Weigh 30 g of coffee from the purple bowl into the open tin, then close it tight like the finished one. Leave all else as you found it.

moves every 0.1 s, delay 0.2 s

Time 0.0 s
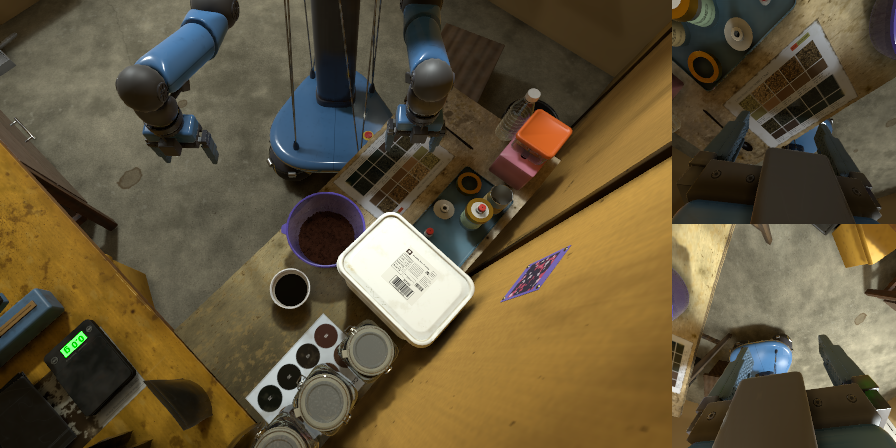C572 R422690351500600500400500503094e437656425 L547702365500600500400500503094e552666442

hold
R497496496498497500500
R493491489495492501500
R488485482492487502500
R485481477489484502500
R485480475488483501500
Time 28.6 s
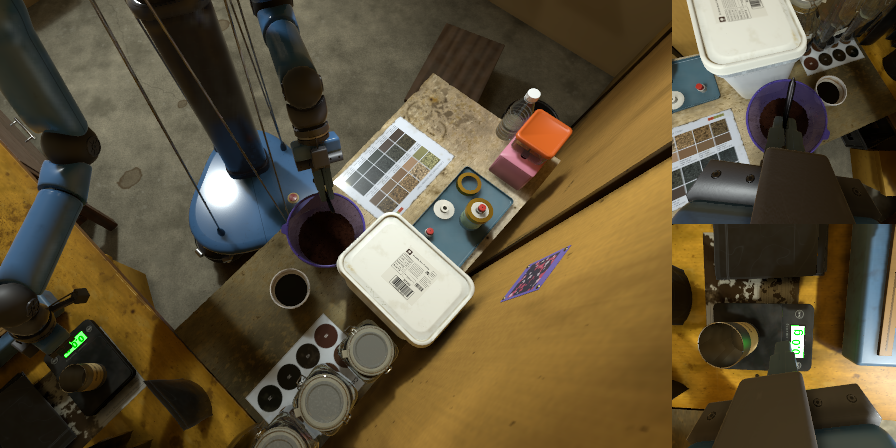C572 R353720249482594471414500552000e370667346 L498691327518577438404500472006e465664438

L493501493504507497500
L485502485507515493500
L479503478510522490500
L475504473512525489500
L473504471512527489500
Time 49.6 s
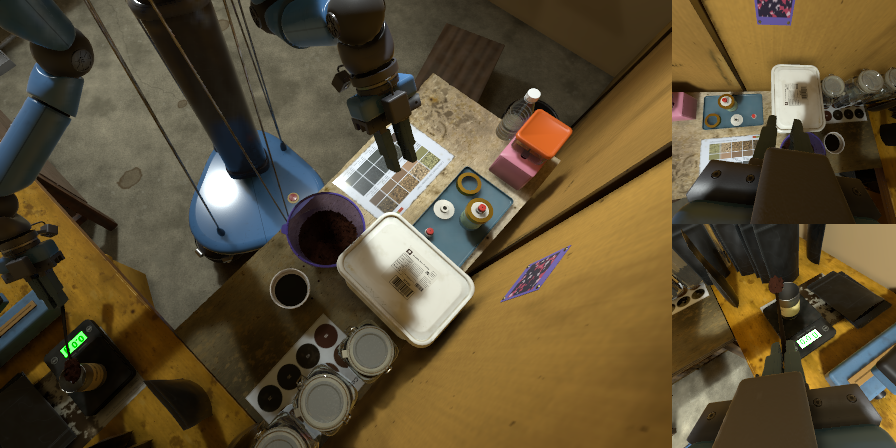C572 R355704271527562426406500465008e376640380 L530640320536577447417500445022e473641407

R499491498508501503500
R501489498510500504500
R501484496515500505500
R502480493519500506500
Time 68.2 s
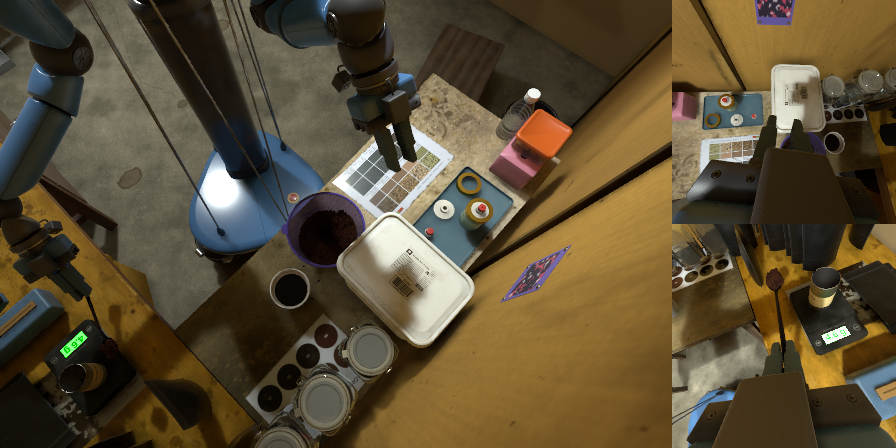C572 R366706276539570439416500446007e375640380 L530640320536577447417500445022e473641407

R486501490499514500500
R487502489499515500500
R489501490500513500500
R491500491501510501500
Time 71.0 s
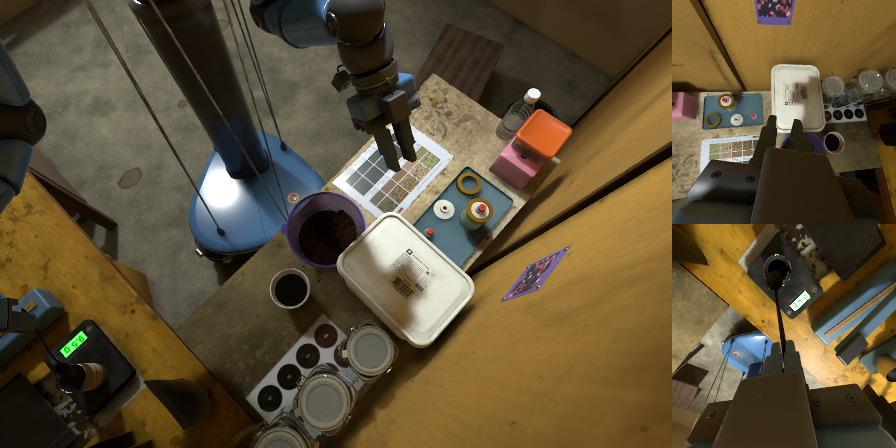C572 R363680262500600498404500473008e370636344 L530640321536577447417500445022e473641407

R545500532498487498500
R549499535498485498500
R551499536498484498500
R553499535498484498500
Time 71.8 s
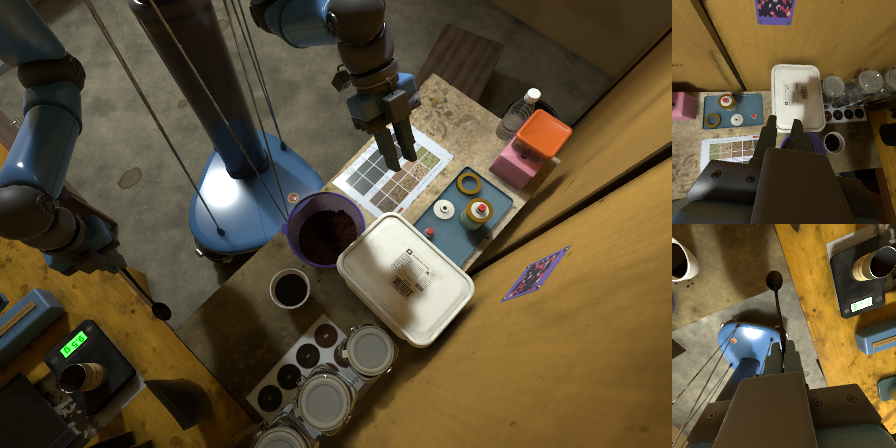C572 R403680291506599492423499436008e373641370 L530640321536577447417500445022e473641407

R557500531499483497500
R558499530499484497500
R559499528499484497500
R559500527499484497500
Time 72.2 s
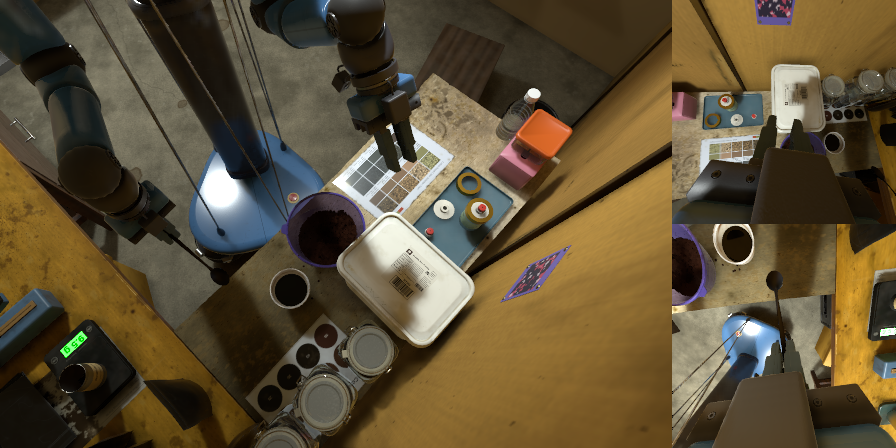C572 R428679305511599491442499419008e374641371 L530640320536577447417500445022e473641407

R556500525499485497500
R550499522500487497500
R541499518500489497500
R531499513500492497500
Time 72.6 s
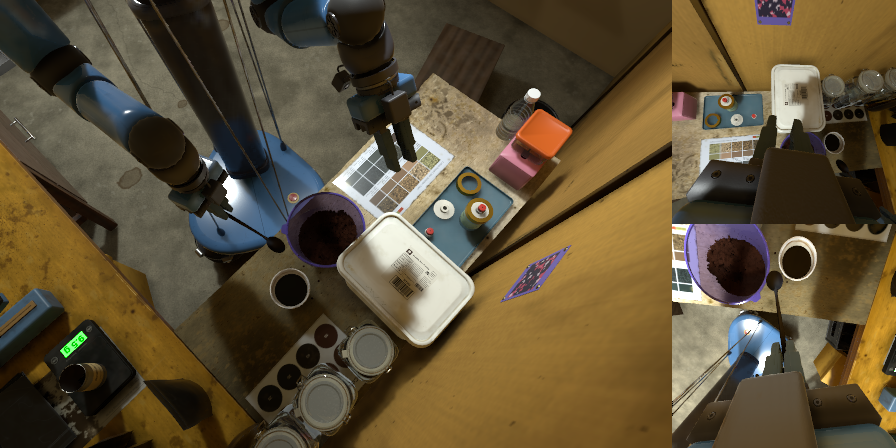C572 R452679317517598492462499408008e381640367 L530640320536577447417500445022e473641407

R520499507500495498500
hold
hold
R500500500
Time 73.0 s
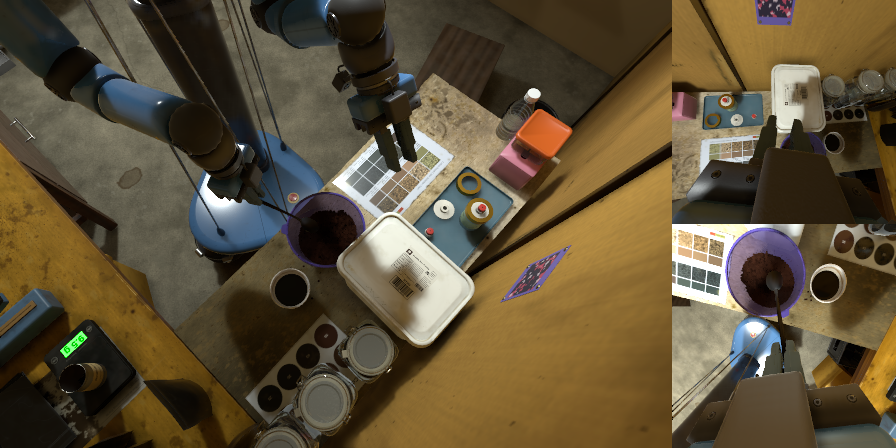C572 R464679322520598494472500404008e385639366 L530640320536577447417500445022e473641407

hold
R499500500501500505500
R498500500504500513500
R501507500506500519500
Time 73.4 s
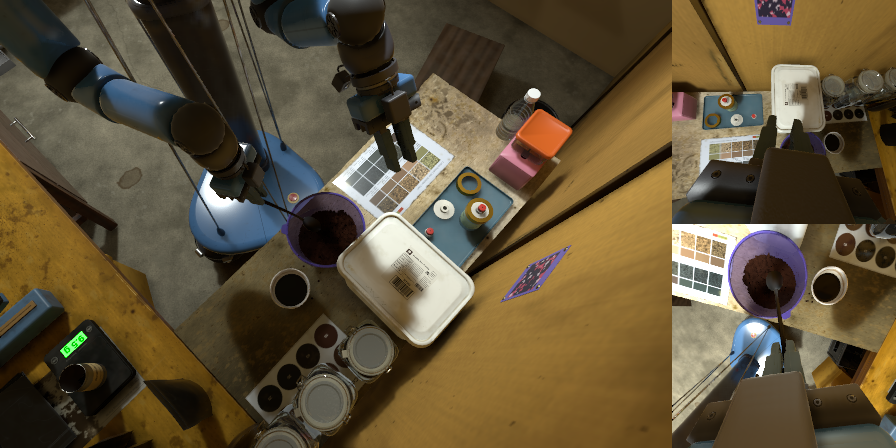C572 R463679322519598494472500404008e386639365 L530640320536577447417500445022e473641407

R508519498507500523500
R512527496506500522500
R513530496505500517500
R512532496504500513500
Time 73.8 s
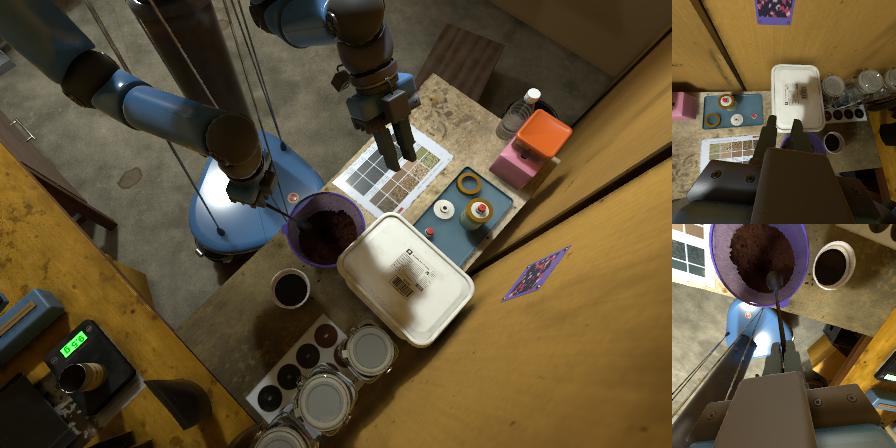C572 R465685321490599503472500404008e404633356 L530640320536577447417500445022e473641407

R512533497501500504500
R512534497498500492500
R512533497495500483500
R512529496493500476500
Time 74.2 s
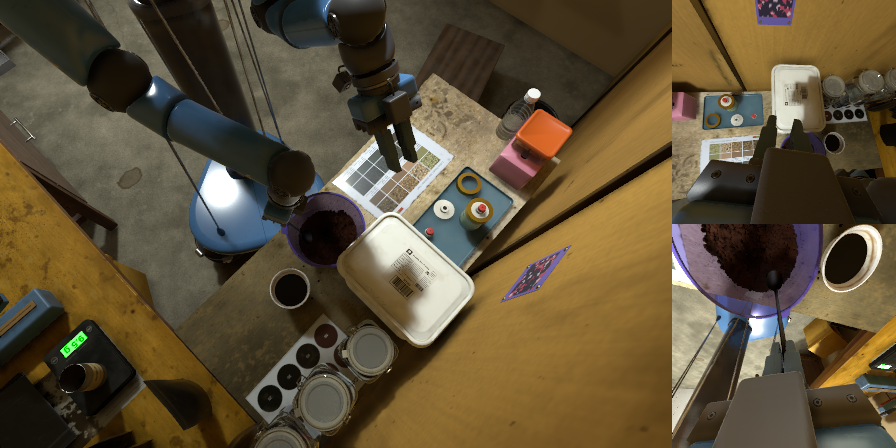C572 R472701319479598506472500404008e414627352 L531640320535577447417500445022e473641407

R510523497492500473500
R505515499492500472500
R499506501492500472500
R494499502491500472500
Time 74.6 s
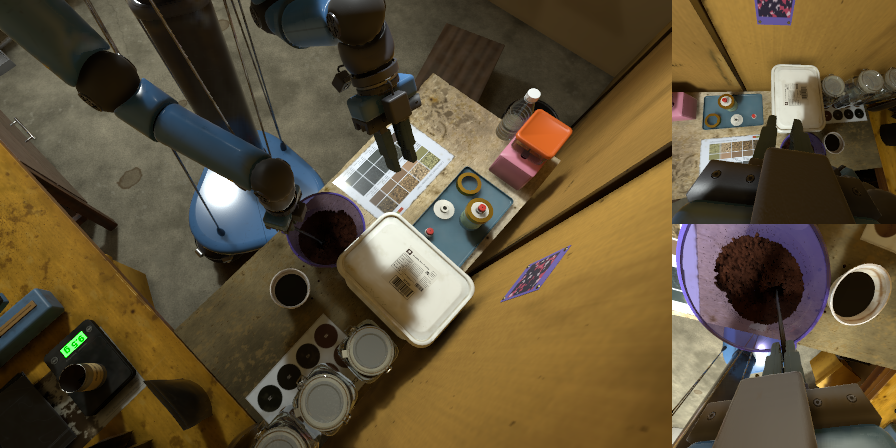C572 R476711318511599497472500404008e399635358 L530640320535577447417500445022e473641407

R490495503491500473500
R487493505492500473500
R486492504493500476500
R486491504494500480500
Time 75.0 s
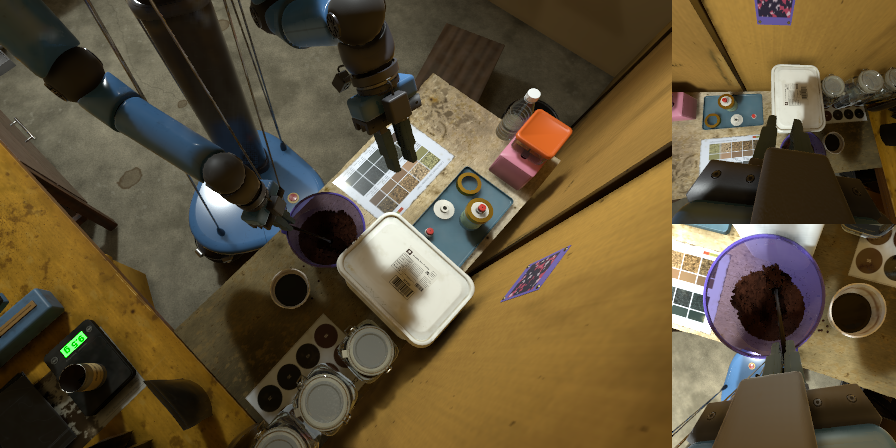C572 R473710319554583484472500404008e377640370 L530640320535577447417500445022e473641407

R487492500496501488500
R489495495498502495500
R490495490500502499500
R487494485500504500500
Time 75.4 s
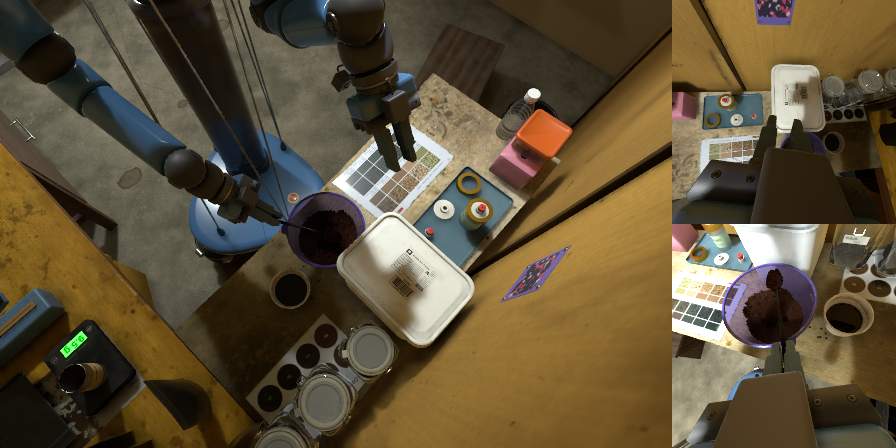C572 R468707319569570479471500404008e367640377 L530640320536577447417500445022e473640407

R481493480500505500500
R474493477500506500500
R468492475500507500500
R463493475500509500500
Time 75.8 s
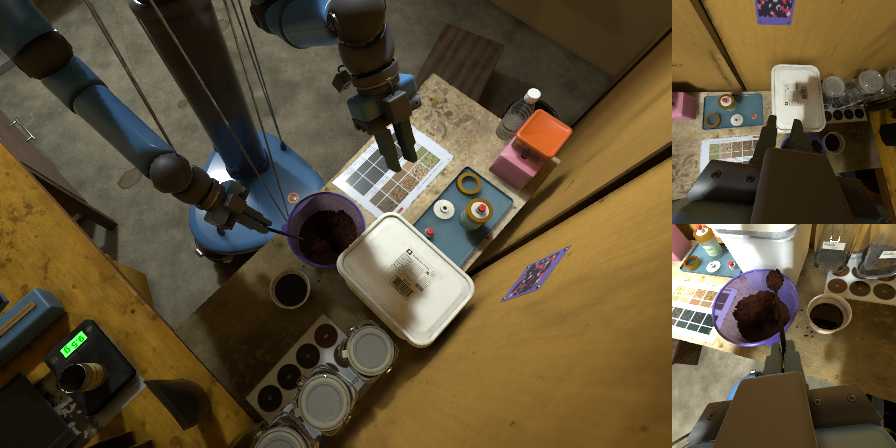C572 R461704312568569475465500406008e365640380 L530640320535577447417500445022e473641407

R456495474500510500500
R449496472500510501500
R444497471500511501500
R441498472499512500500
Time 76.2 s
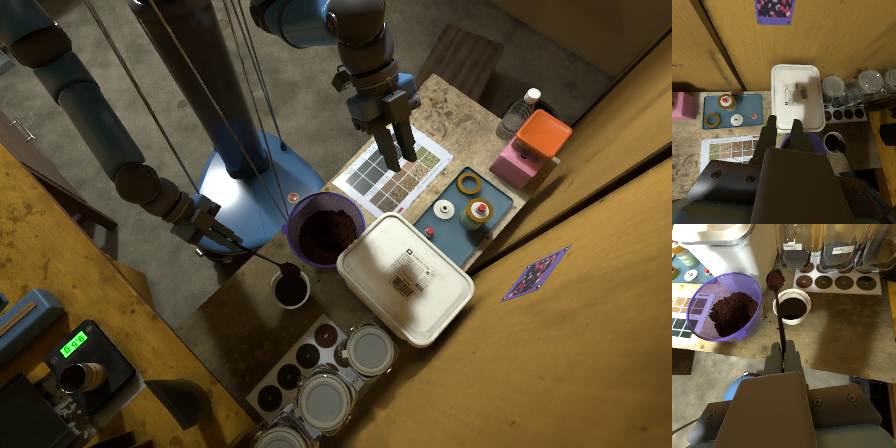C572 R443701300564569467453501412008e365639386 L530640320535577447417500445022e473641407

R439499472499512500500
R437500474500512501500
R438501476500512501500
R440503478500512501500
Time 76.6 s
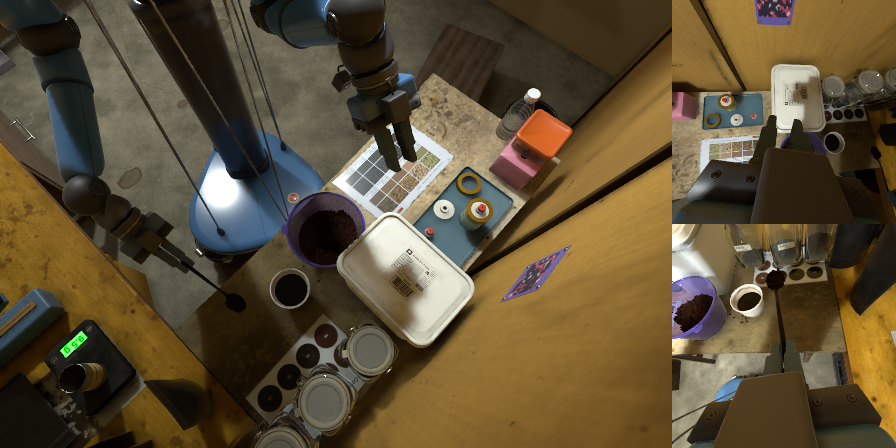C572 R417700288558569456439500421008e370639390 L530640320535577447417500445022e473641407

R444504481500511500500
R449505484500510500500
R453506489500509501500
R458506493500508501500
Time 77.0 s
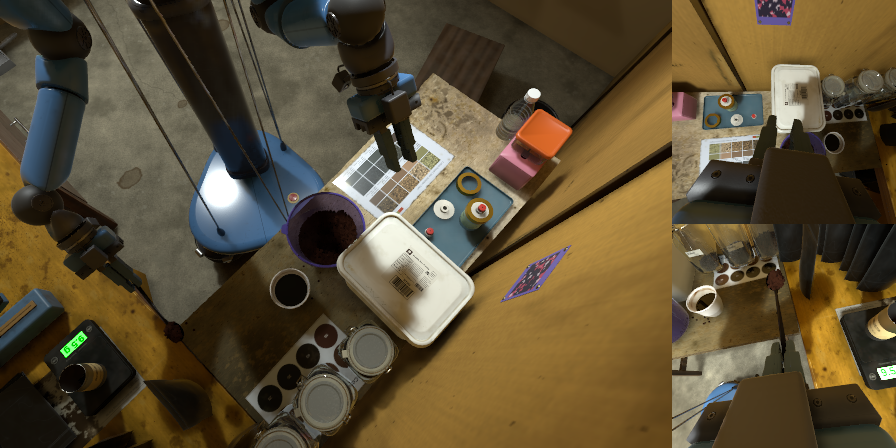C572 R391701279550569447427500432008e374640385 L530640320535577447417500445022e473641407

R464507497500507501500
R470507500501505500500
R477505500501504500500
R483504500500503500500
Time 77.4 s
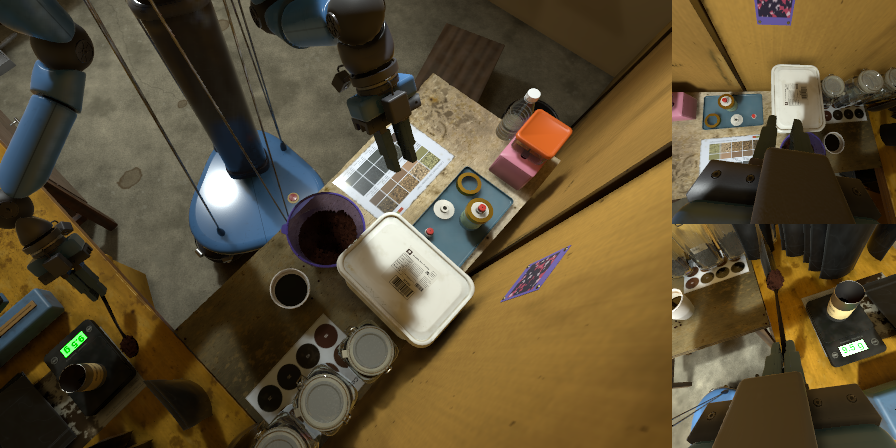C572 R374704276543569442420500441008e375640382 L530640320535577447417500445022e473641407

R490503500500502500500
R496501500
hold
hold
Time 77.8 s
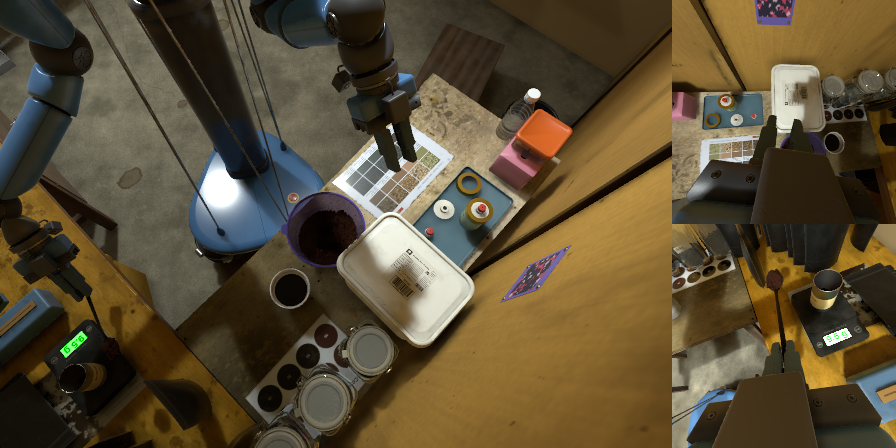C572 R367706276541569441417500444008e375640380 L530640320536577447417500445022e473641407

hold
hold
hold
R497500499500503500500
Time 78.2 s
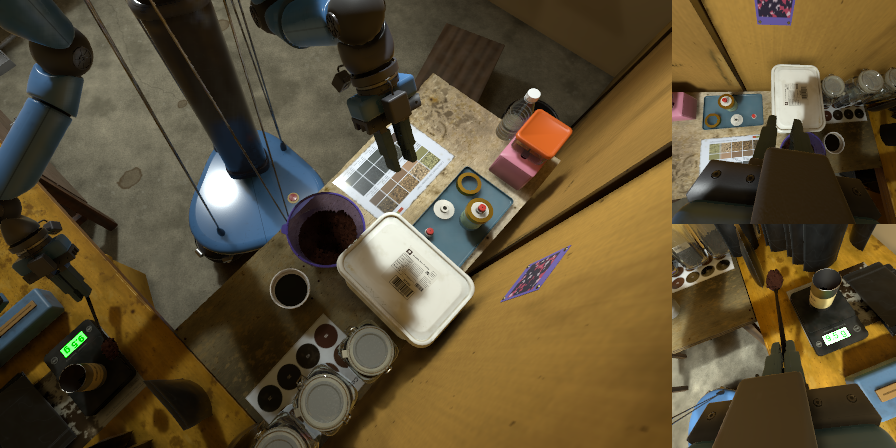C572 R367706276541569441417500444008e375640380 L530640320536577447417500445022e473641407

R494501497500506500500
R491501495499509500500
R488502493499512500500
R486502491500514500500
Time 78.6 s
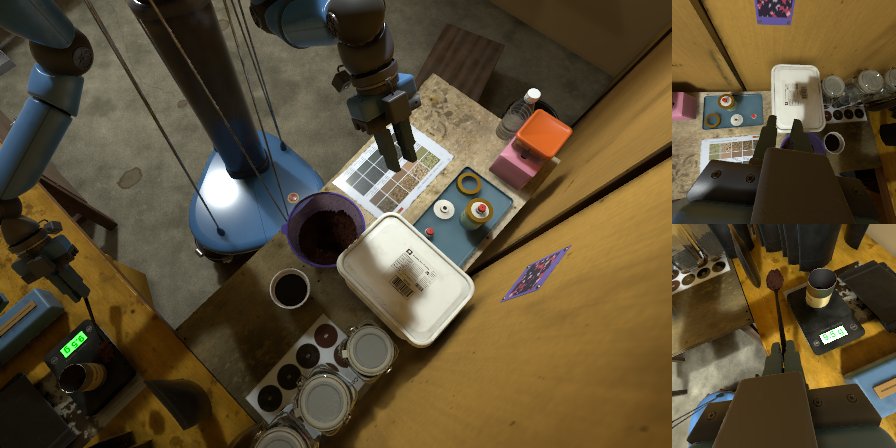C572 R366706275537569438414500449008e375640381 L530640320536577447417500445022e473641407

R486502490500515501500
R488502490500513501500
R491501492501510500500
R494495494505507501500
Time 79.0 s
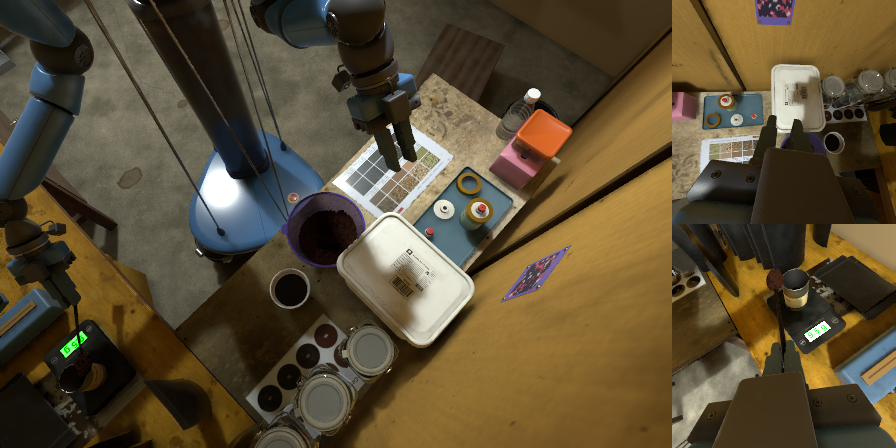C572 R360707271523569432405500468008e375640381 L530640320536577447417500445022e473641407

R497490497509504503500
R499486498513501503500
R500484498516500503500
R501480495520500505500
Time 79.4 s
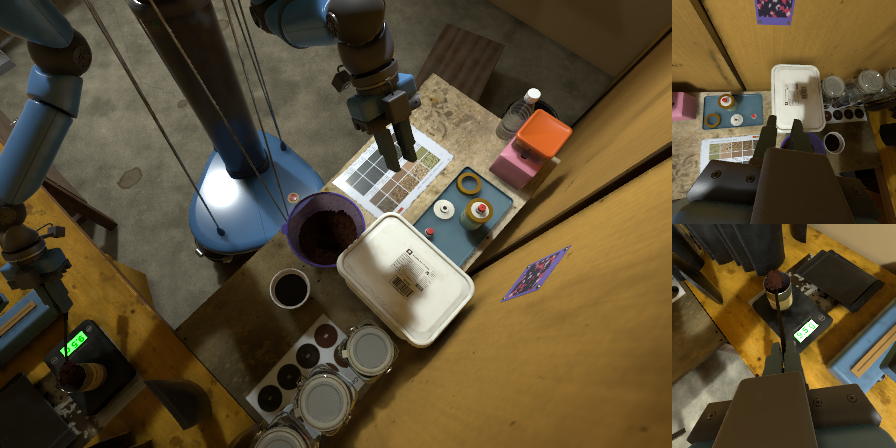C572 R358705269515576437403500476008e374640379 L530640320536577447417500445022e473641407

R502476493523500506500
R502475490525500506500
R503475486526500505500
R504476483526500505500
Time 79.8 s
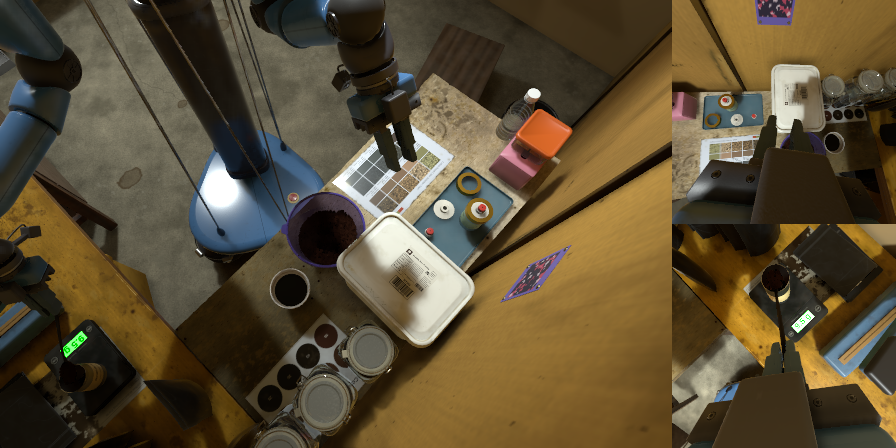C572 R358695267508593464403499477008e370640363 L530640320536577447417500445022e473641407

R505478480526500506500
R506480478525500506500
R506481477524499505500
R505485479520499504500
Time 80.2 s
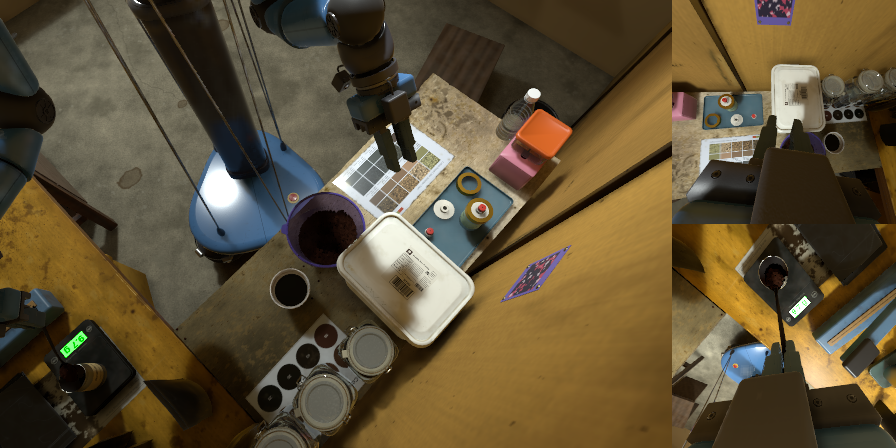C572 R360686259499600502403499477008e368631333 L530640320536577447417500445022e473641407

R504490484515500504500
R502495492508500502500
R500498500501500500500
R498500509493500498500
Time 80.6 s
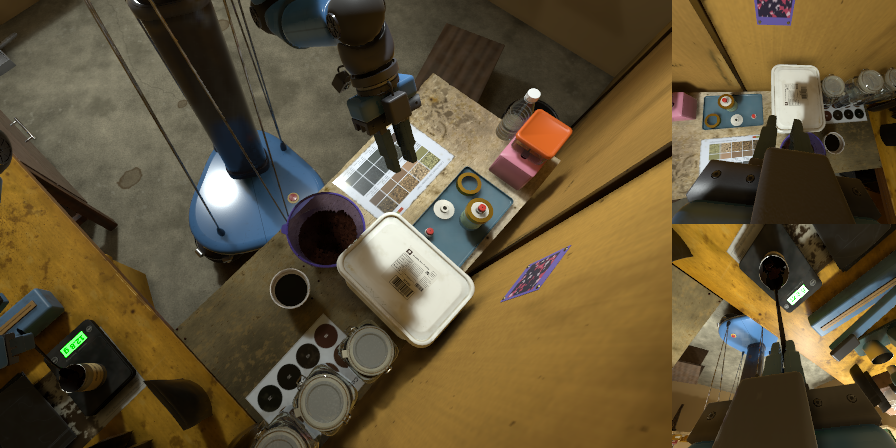C572 R362680250492595529403499476008e370617313 L530640320536577447417500445022e473640407

R497500516486500497500
R498500520483499496500
R503501522483495495500
R511502522484491495500
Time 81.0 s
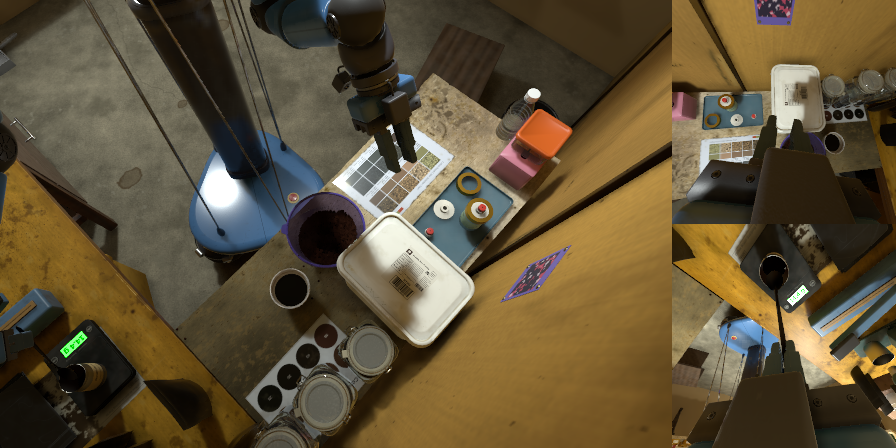C572 R361680255495599516403499476008e369628328 L530640320535577447417500445022e473641407

R523501520490485496500
R533500517495480498500
R540499516498477499500
R543500516498475499500
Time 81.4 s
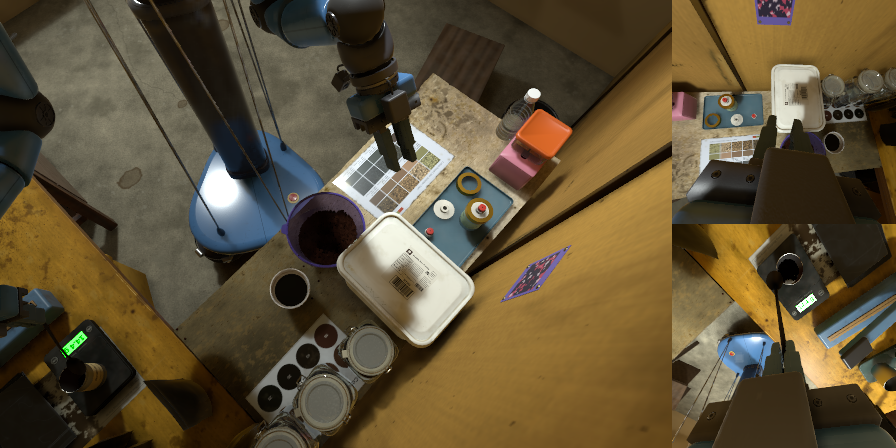C572 R368680264501600497409500459008e371636346 L530640321536577447417500445022e473641407

R544500517498474498500
R544499517499474498500
R545499517499473498500
R546499516499473497500
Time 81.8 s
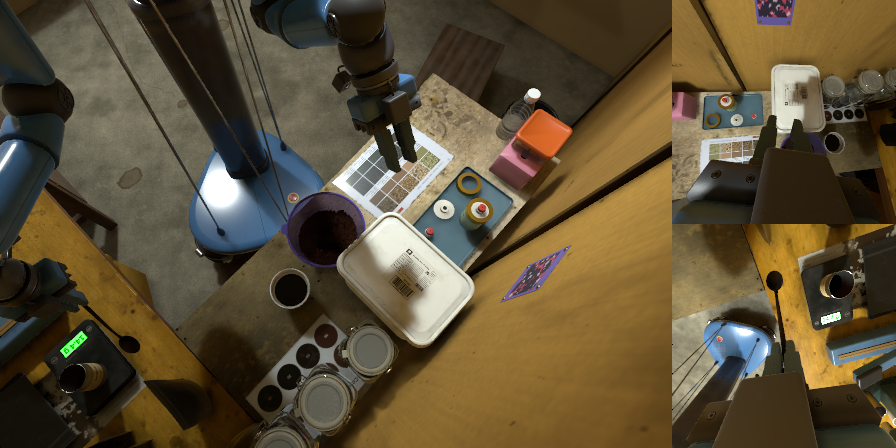C572 R387680271505600494431499428008e375638353 L530640320536577447417500445022e473641407

R547499516499474497500
R548499516499474497500
R550499517500474497500
R551499517500474497500
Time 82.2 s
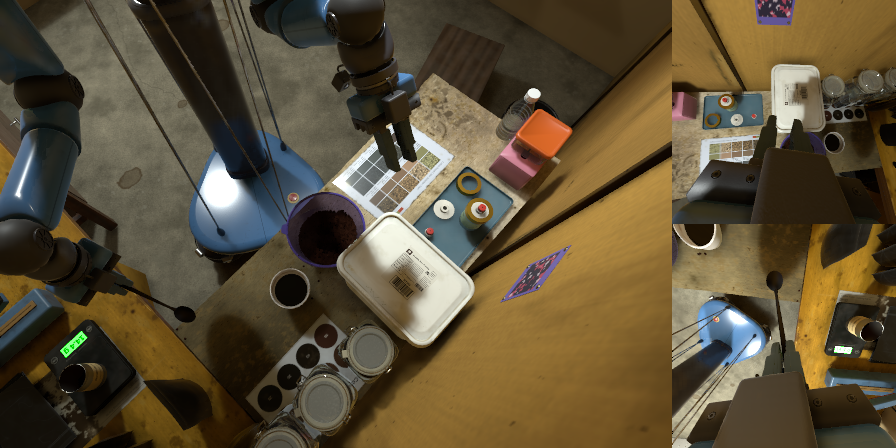C572 R408680279510599496465499406008e378639356 L530640320536577447417500445022e473641407

R552499518500474497500
R553499520500474497500
R555499521500474497500
R556499522501474497500
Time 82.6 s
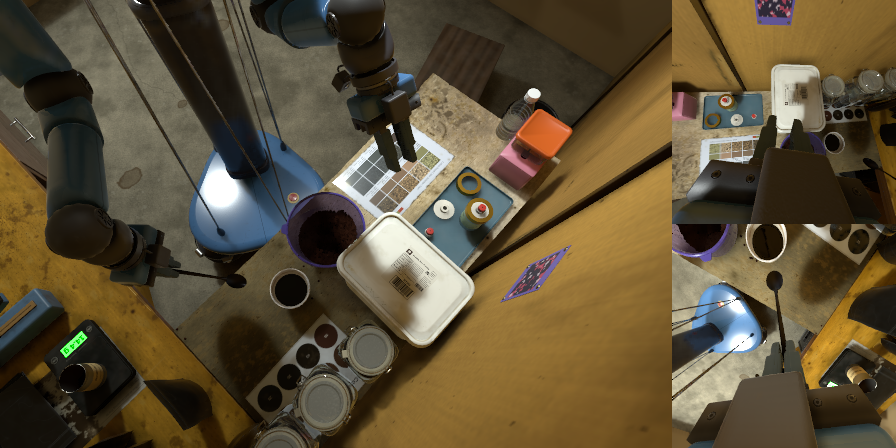C572 R430680287514599501505500400008e384638354 L530640320536577447417500445022e473641407

R557499524502475497500
R555499524502476497500
R546499521501480497500
R534499516501485498500
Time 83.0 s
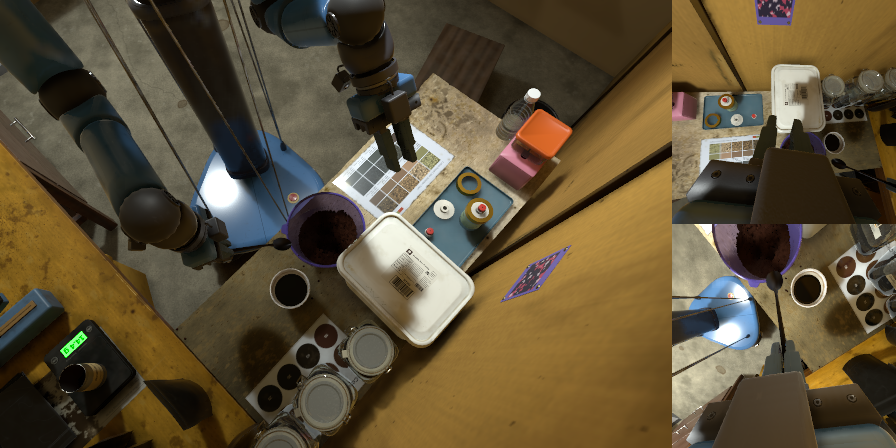C572 R455679297516598508543500410008e394635350 L530640320536577447417500445022e473641407

R517499508
R504499502500498499500
R499500500
hold
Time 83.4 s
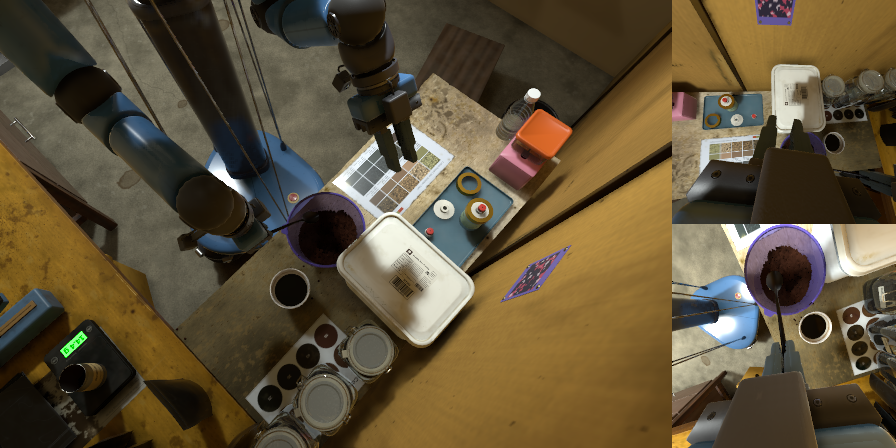C572 R467679303516598512558500419008e399633349 L530640320535577447417500445022e473641407

hold
R500500499499501502500
R498499498495501508500
R498501498490500514500
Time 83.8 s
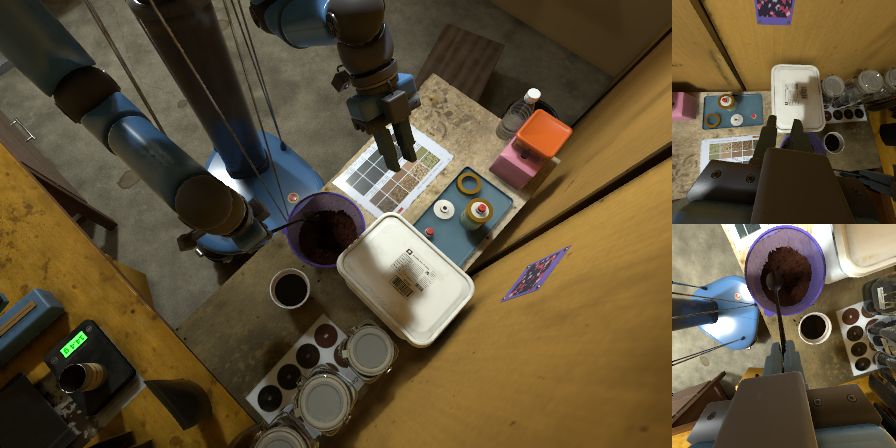C572 R467679303516598511558500419008e399633349 L530640320536577447417500445022e473641407

R503514502487500519500
R509527507485500521500
R513536509486500518500
R514541510490500513500
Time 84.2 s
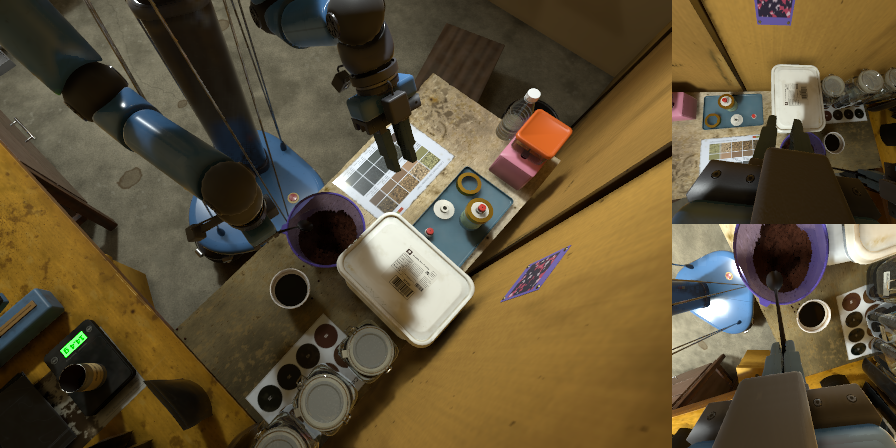C572 R468684303493600496558501419008e407630351 L530640320536577447417500445022e473641407

R513540510498500502500
R512537509506500490500
R511531508512500482500
R510525508516500478500
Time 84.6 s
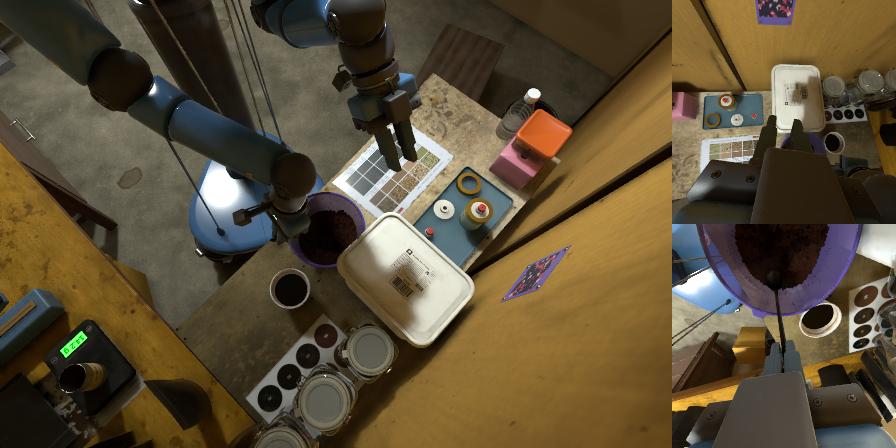C572 R474701307481597487558500419008e415627351 L531640321535577447417500445022e473641407

R507517505517500476500
R503510502517500476500
R499502499516500476500
R494496496516500477500
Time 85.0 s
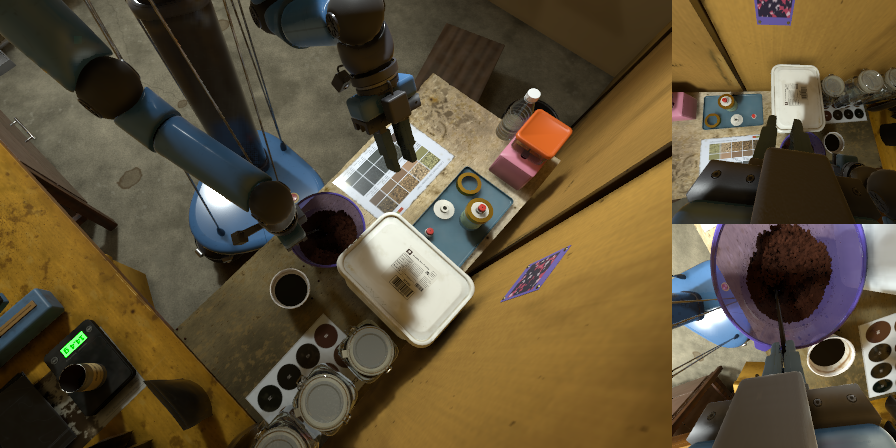C572 R477711310517598513558501419008e406630348 L530640320536577447417500445022e473641407

R491494494516500477500
R490493492516500478500
R488492492513500481500
R488491491510501486500
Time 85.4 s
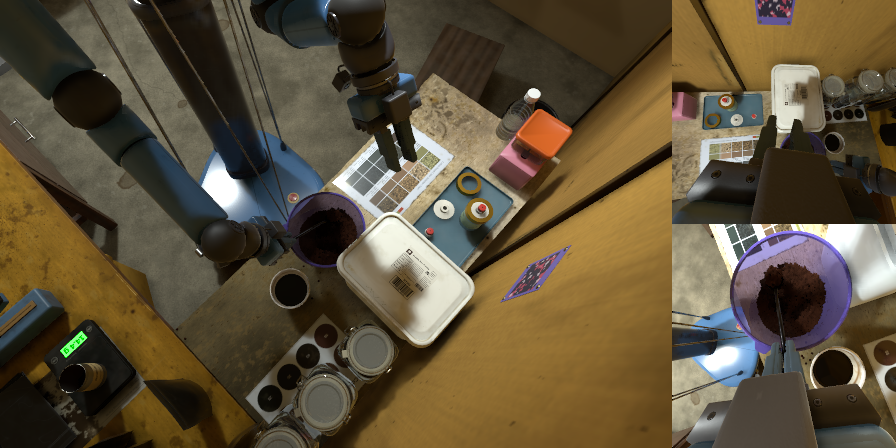C572 R475710308545583532558500419008e398631343 L530640320535577447417500445022e473641407

R488493493506502493500
R488495494502503498500
R484496493500506500500
R478496490500509500500
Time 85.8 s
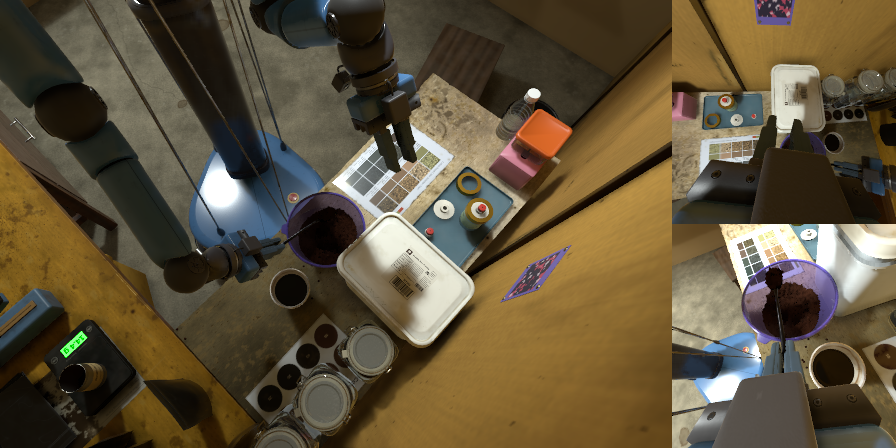C572 R469707304559570541557501418008e394632341 L530640320535577447417500445022e473641407

R471495487500511500500
R467494485500513500500
R462494483500515500500
R457494482500517500500
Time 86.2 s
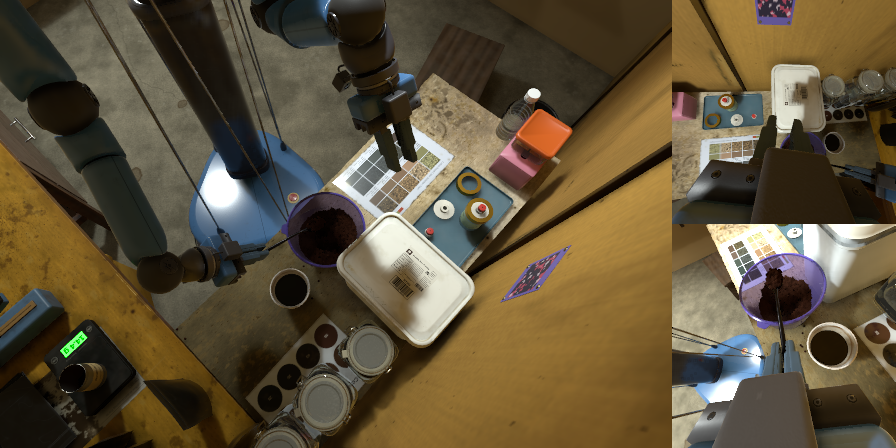C572 R459705299564570532544500410008e385636348 L530640320535577447417500445022e473641407

R453493483500518500500
R452494484500519500500
R453496484500520500500
R454497485500520500500
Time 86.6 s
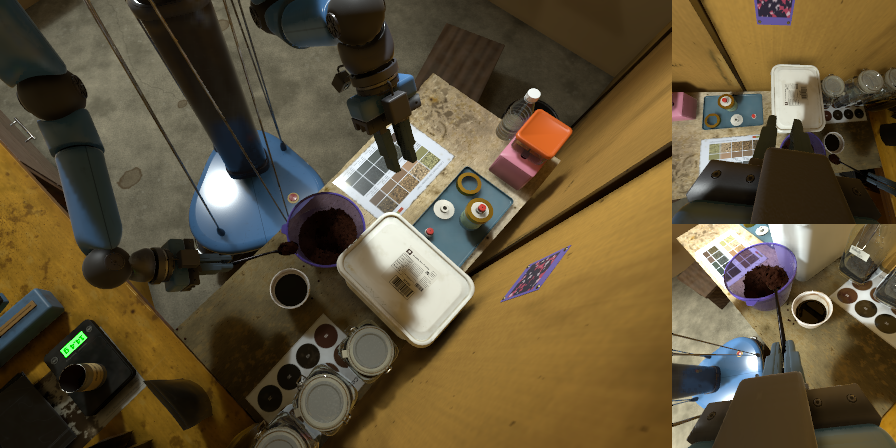C572 R439702291570570514519500402008e376639359 L530640320535577447417500445022e473641407

R454497487499520500500
R454498488499519500500
R455500489500519500500
R456501490500520501500
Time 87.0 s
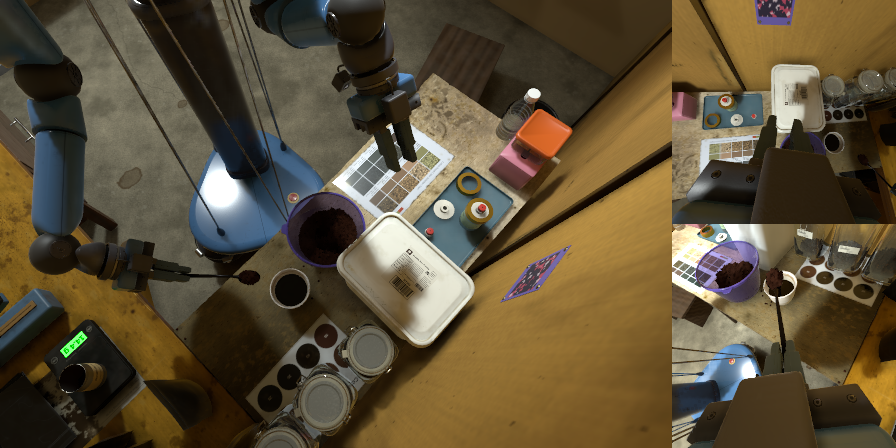C572 R416700285571569489485500401008e372640369 L530640320535577447417500445022e473641407

R457502492500520501500
R458503492500520500500
R459504493500520500500
R460504493500520501500
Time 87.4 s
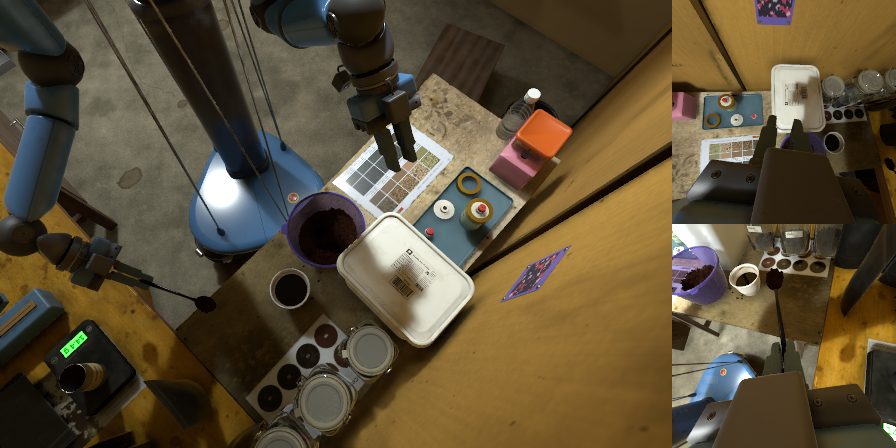C572 R399700281566569471460500408008e372641375 L530640320535577447417500445022e473641407

R462505494500519501500
R464506495500518500500
R468506496500516500500
R473505497500514500500
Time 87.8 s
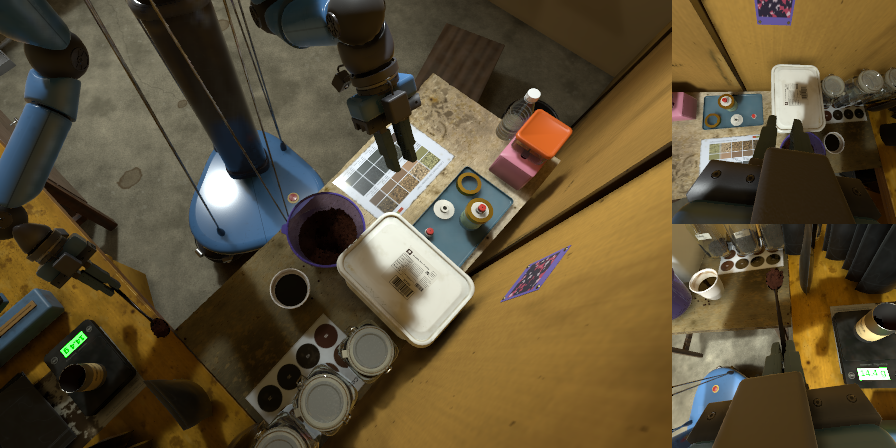C572 R382702278555570453435500424008e374640379 L530640320535577447417500445022e473641407

R478505497500512501500
R483504497500510501500
R487503498500508500500
R491502499500505500500
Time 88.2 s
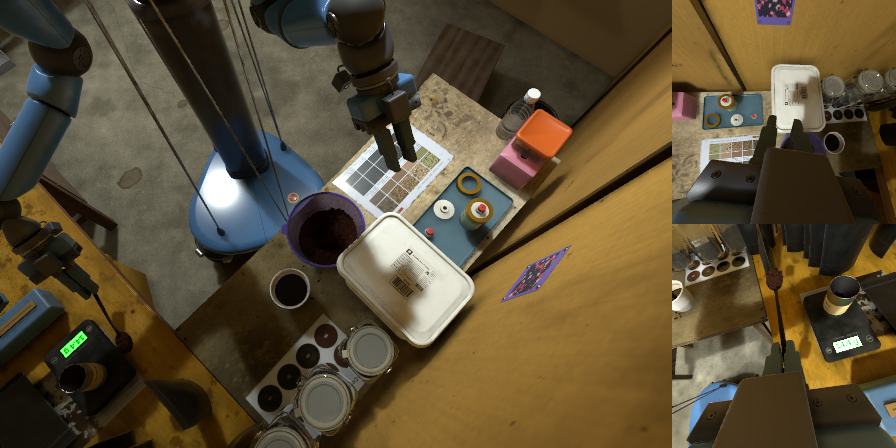C572 R370705277544570443421500439008e375640380 L530640320536577447417500445022e473641407

hold
R499500500500501500500
hold
hold
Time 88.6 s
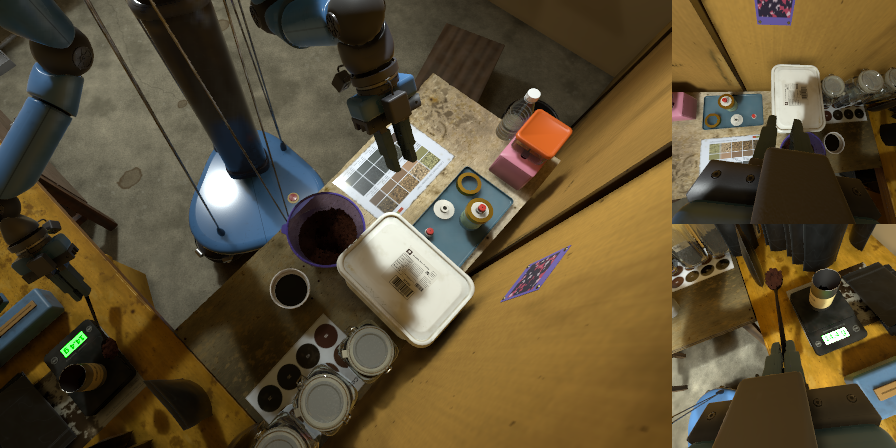C572 R367705276540570441417500444008e375640381 L530640320536577447417500445022e473641407

hold
hold
R497500498499502500500
R493501497499506500500
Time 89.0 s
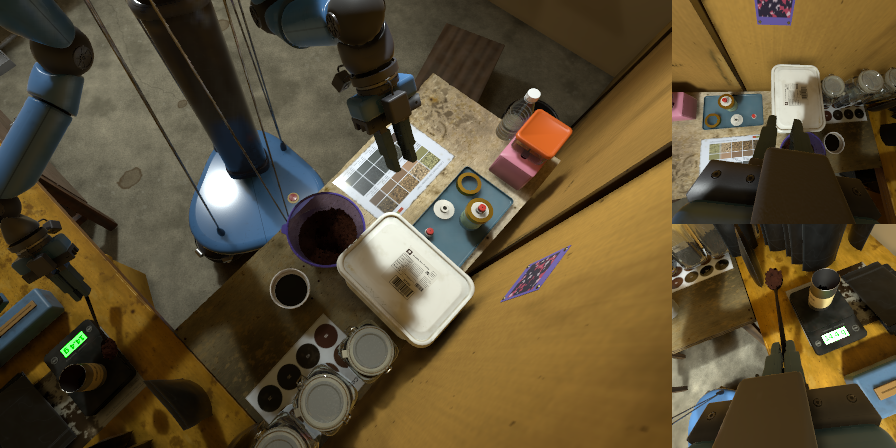C572 R367705276540570441417500444008e375640381 L530640320536577447417500445022e473641407

R490502495500510500500
R488502493500512500500
R486502491500513500500
R486503490500514500500
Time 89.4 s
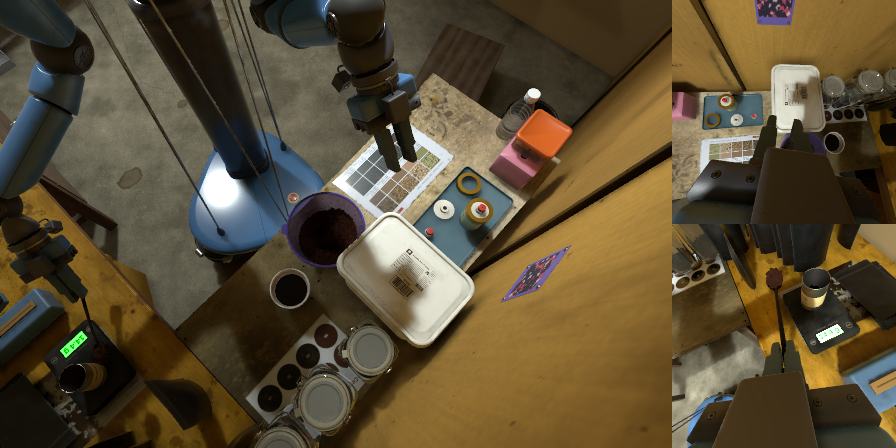C572 R363706274532569435410500456008e375640381 L530640320536577447417500445022e473641407

R488502490500513500500
R491500492501511500500
R494496495505507501500
R497491497509503503500
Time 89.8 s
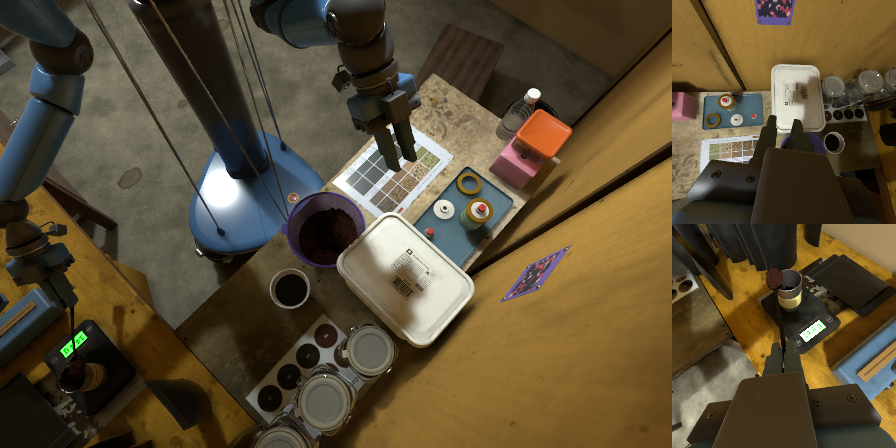C572 R358707270519570431404500474008e375640381 L530640320536577447417500445022e473641407

R499486498513501503500
R501483497516500504500
R501480495520500505500
R501477493523500505500
